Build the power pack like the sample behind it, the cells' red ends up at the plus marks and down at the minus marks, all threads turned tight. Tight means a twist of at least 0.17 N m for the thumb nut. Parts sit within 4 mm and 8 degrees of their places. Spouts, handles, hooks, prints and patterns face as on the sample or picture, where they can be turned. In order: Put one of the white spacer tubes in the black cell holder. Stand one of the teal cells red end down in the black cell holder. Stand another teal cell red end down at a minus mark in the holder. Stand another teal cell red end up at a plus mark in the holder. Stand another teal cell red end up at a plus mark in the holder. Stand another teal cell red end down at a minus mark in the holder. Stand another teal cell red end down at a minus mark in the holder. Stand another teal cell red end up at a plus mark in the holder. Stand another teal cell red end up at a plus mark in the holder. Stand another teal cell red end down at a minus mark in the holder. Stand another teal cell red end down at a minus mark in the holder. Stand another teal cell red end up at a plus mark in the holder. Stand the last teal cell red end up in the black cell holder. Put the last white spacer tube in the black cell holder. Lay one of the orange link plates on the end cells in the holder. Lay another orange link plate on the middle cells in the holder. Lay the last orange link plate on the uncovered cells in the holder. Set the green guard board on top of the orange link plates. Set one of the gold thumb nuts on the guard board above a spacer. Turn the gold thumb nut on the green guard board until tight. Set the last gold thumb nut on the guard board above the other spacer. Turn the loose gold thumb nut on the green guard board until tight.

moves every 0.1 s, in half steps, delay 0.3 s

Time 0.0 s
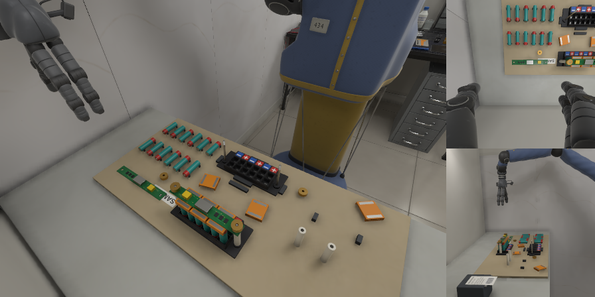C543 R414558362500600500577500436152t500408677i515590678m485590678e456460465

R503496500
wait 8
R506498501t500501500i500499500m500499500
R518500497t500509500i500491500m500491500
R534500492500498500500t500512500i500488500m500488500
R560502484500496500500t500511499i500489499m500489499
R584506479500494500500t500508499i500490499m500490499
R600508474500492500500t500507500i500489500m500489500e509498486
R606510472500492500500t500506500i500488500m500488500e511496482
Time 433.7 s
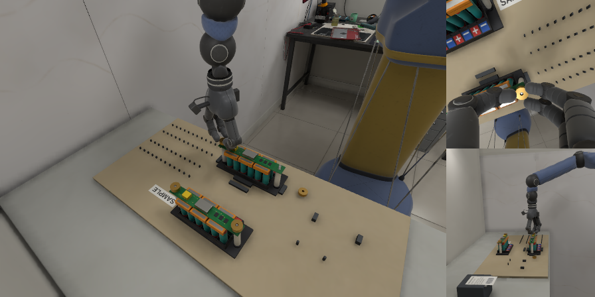C543 R494609378500600501462499592012t500481658i515517660m485517661e504484478

R500498500500596500500e498512501
R500498500501594502500
R500498500501592502500e499504496
R501498502500592500500
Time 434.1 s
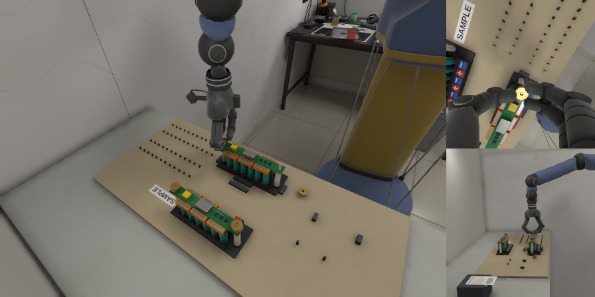C543 R494609378501600500532499595012t500481658i515516660m485517661e503488480

R501498502500592500500e498510501
R500498503500594500500
R502498503500596500500e498514504
R502498503500596500500
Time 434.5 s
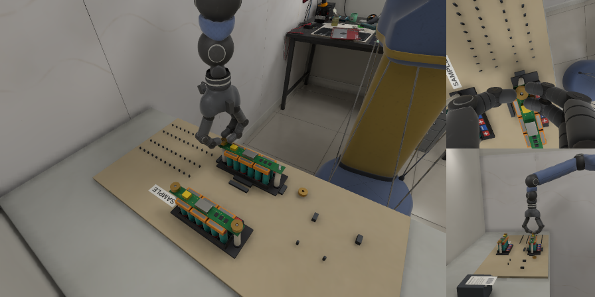C543 R494609379500600500586499551012t500482658i515517660m485517661e503489480

R502498503500594500500
R502498503501594502500e498514501
R502498503501596502500
R504498502500596500500e500506500
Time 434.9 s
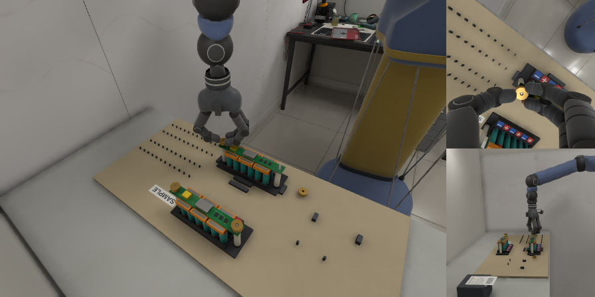C543 R494609379501600500598499482012t500481658i515516660m485517661e503491482

R505498504500596500500
R505498504500594500500
R505498504500594500500
R505498504502594499500e499510498
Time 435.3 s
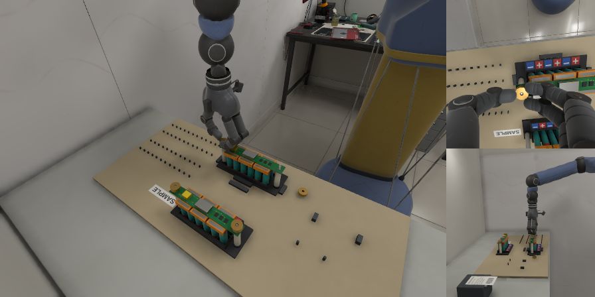C543 R494609379500600500563500422012t500481658i515516660m485517661e503493483

R507498502502596499500
R506498501500594500500
R506498501500594500500e499512498
R506500501500594500500
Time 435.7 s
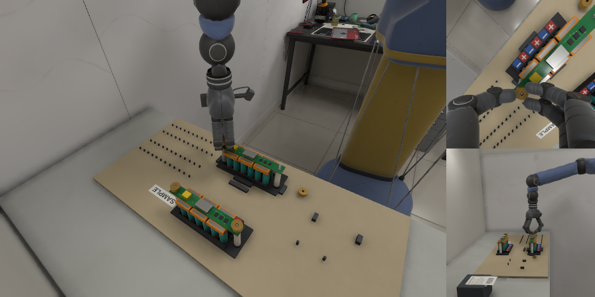C543 R494609380500600500496500400012t500482658i515516660m485517661e502495483

R507500500500596500500e500506497
R507500500500596500500
R507498500502574499500
R506498501502534499500
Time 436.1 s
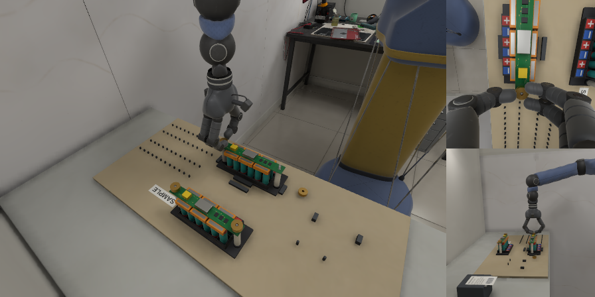C543 R494609379500600499425499433012t500481658i515516660m485517661e502497484

R506498501500508500500
hold
hold
R503496500500500500500
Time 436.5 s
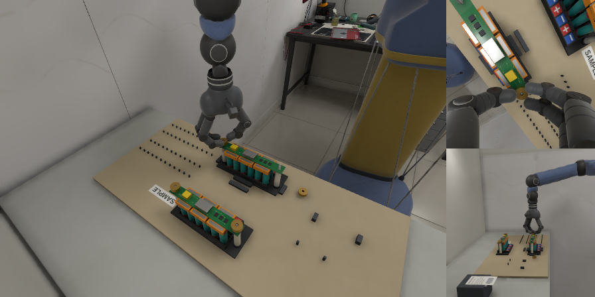C543 R495609379500600500404500470012t500482658i515516660m485517661e502498483

hold
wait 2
R506498501500496500500t500503499i500496498m500496498
R506498501500492500500t500501500i500499500m500499500e501490494
R507496500500482500500t500499500i500501500m500501500e501482492
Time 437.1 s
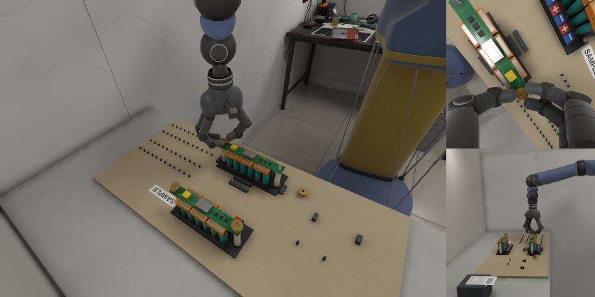C543 R495609379500600500404500471012t500481658i515516660m485517661e502499483

R508496501500468500500t500497500i500503500m500503500
R507496502500442500500t500495500i500504500m500504500e501492494
R504496502500420500500i500505499m500505499
R501496502500408500500t500497500
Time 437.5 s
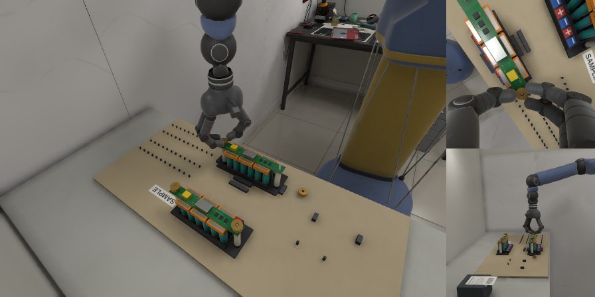C543 R495609379500600500408500462014t500481658i515518661m485518661e502496483

R500496503500406500500e500494497
R500496503498408501500
R500496500498408501500m500499500e502488499
R501498502500406500500
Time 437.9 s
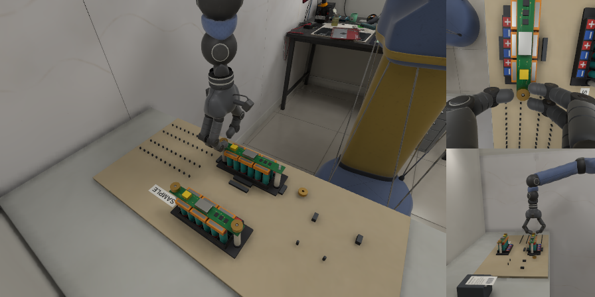C543 R495609380500600500446500416024t500477658i515522660m485523660e502495483

R500494500500406500500
R500496500500404500500e501490494
R500496500500402500500
R502496499500404500500
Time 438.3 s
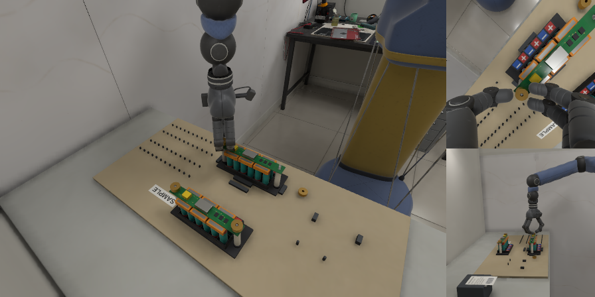C543 R495609380500600499521499402024t500476658i515523660m485523660e503492483

R500498500500406500500e501492492
R500496500498410501500
R502494499498410501500
R504496499500406500500
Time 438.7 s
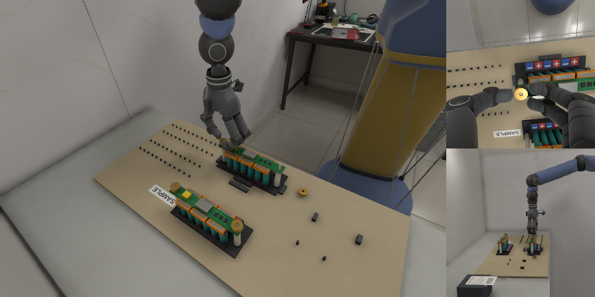C543 R494609379501600500575499434024t500476658i515523660m485523660e503490482

R503498498500404500500
R503498498500404500500
R503496498500404500500
R504496499498404501500e502490489
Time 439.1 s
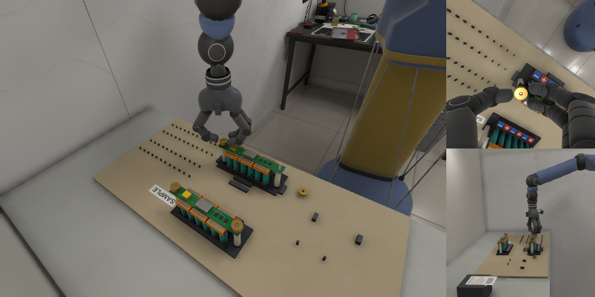C543 R494609379501600500600499499024t500476658i515523660m485523660e503488481

R504496499498404501500
R504494499498402501500
R504496502500402500500e503486490
R504496499500404500500
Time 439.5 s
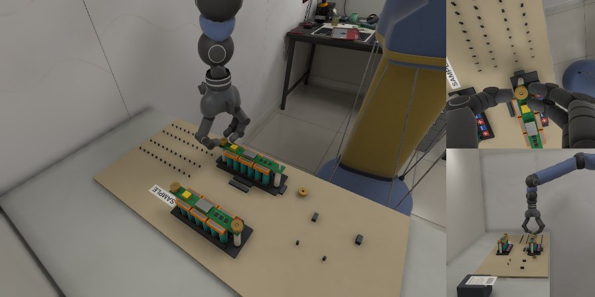C543 R494609378501600500569500572024t500476658i515523660m485523660e504485479

R504496499500404500500
R506498501500404500500e502486493
R504496502498404501500
R504494502498404501500
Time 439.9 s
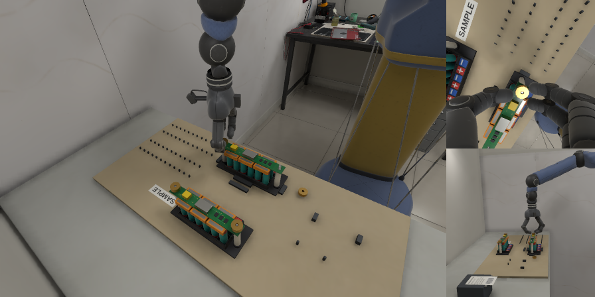C543 R495609378500600501512499599024t500476658i515523660m485523660e504483478

R505496504500402500500e502488493
R505496504500402500500
R504496502500404500500e504484492
R505498504500406500500
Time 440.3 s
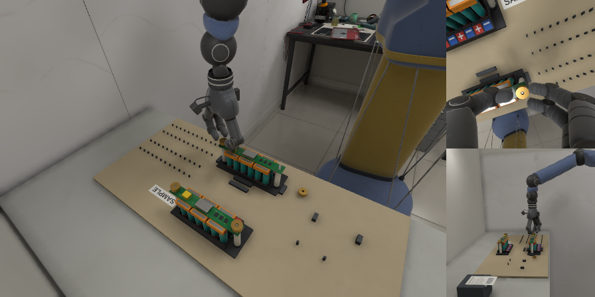C543 R495609378500600500442500582024t500476658i515523660m485523660e505480477

R504496502500432500500
R503496500500472500500
hold
hold
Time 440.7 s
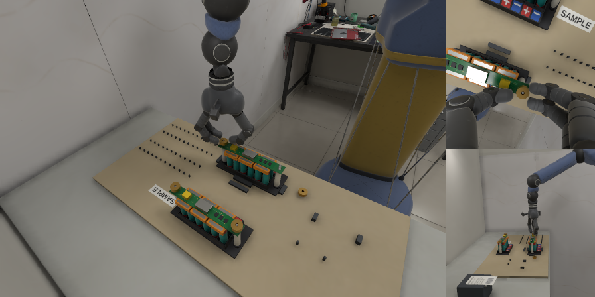C543 R496609379500600500403500525024t500476658i515523660m485523660e506476476

Rt500505500i500495500m500495500
R500498500500504500500e496516501
Rm500495500
Rt500503501i500495501m500495500
Rm500495500
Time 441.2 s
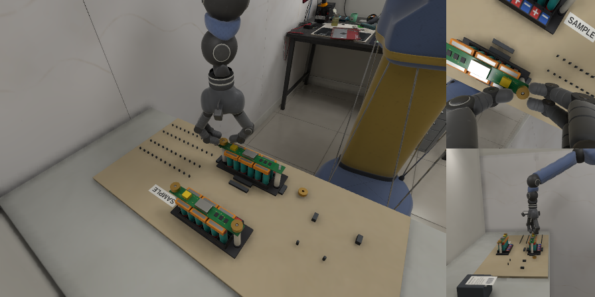C543 R495609379500600500402500519022t500477658i515522660m485522660e506475476

R504496502500506500500t500503500i500495500m500499500
R504496499500538500500t500499499i500499499m500499499e495524504
R504498499500572500500t500501498i500497498m500497498
R503498500500588500500t500503498i500496497m500494497
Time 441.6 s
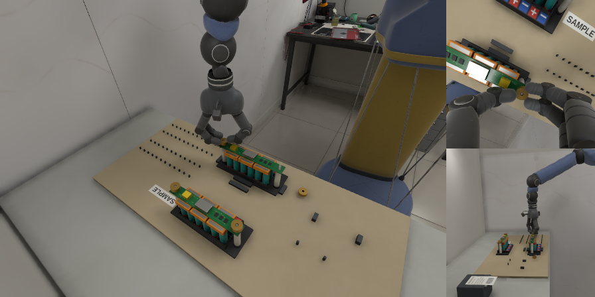C543 R495609379500600500402500521012t500482659i515516661m485517661e506477476

R503496500500594500500t500505497i500495497m500493496e496520501
R503496500501596502500t500505498m500493497
R502496499501598502500
R502498499500600500500e497518500
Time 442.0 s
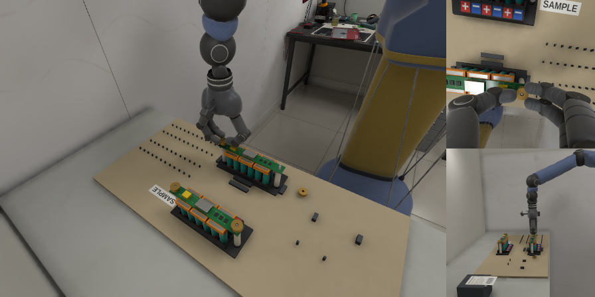C543 R495609378500600500426500567012t500482658i515516660m485517661e504482478

R502498499498602501500
R502498499500600500500
R502498499500600500500e498516497
R502498499501596502500
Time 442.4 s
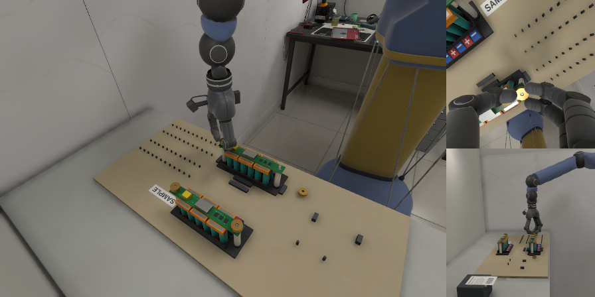C543 R494609378500600501481500598012t500482658i515516660m485518661e504484479

R502498499501596502500
R503498500500596500500e497518500
R503498500500596500500
R503498500500594500500e500500500
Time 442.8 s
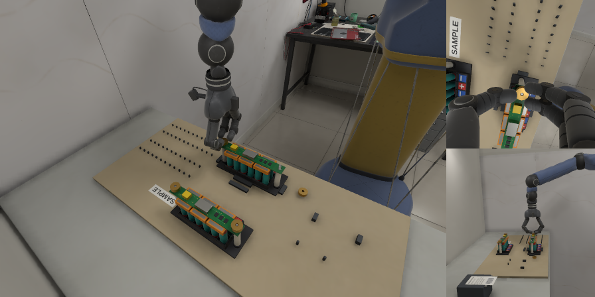C543 R494609379500600500552499585012t500482658i515516660m485518661e503487479

R503498500500592500500
R503498500500594500500
R503498500500596500500e498512501
R503498500500596500500
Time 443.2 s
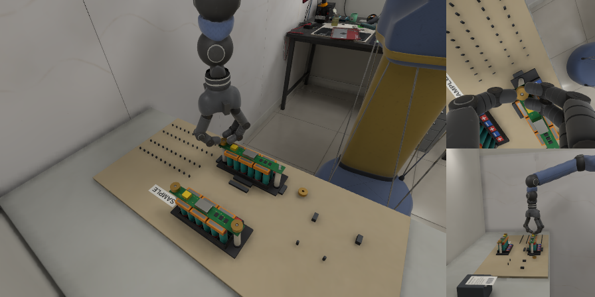C543 R494609379501600500595499530012t500482658i515516660m485518661e503489481

R503498500501594502500
R503498500500596500500e499514498
R503498500500596500500
R504498499500596500500
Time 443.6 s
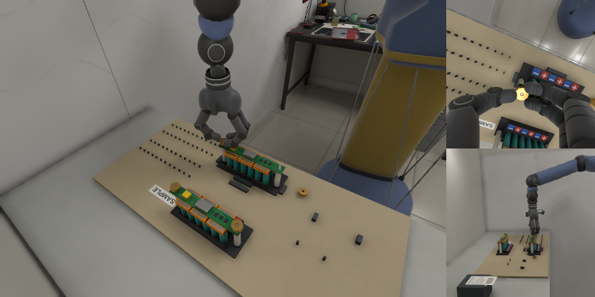C543 R494609379501600500592499461012t500482658i515516660m485517661e503491482

R506498501500596500500e499512498
R504498499500596500500
R504498499500596500500
R506498501500596500500e499512498
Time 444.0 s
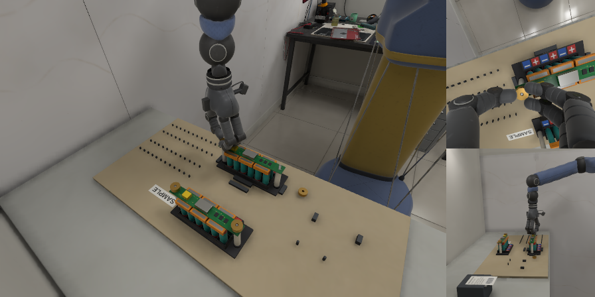C543 R494609380500600500544500410012t500482658i515516660m485517661e503494483

R506498501500596500500
R506498501500594500500e499512498
R504498499500596500500
R504500499500596500500e499510498
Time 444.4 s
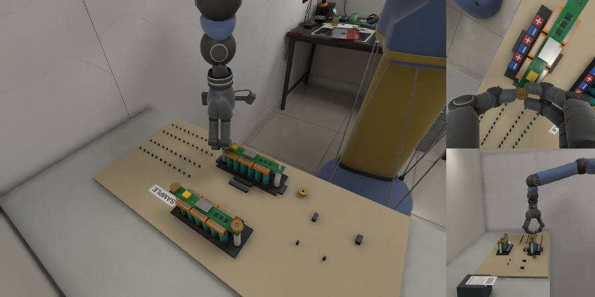C543 R495609380500600500474500403012t500482658i515515660m485517661e502495483

R504500499500592500500
R506498501500562500500
hold
R504500502500504500500
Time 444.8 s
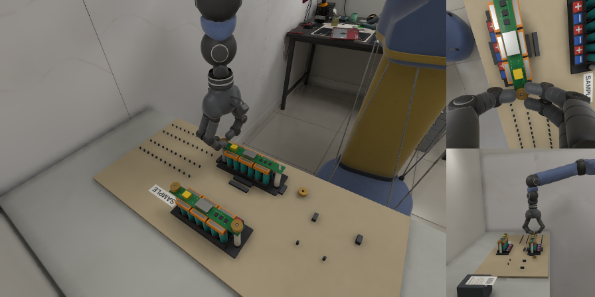C543 R495609379499600500417500445012t500482658i515515660m485517661e502497483

hold
R503496500500500500500
hold
hold
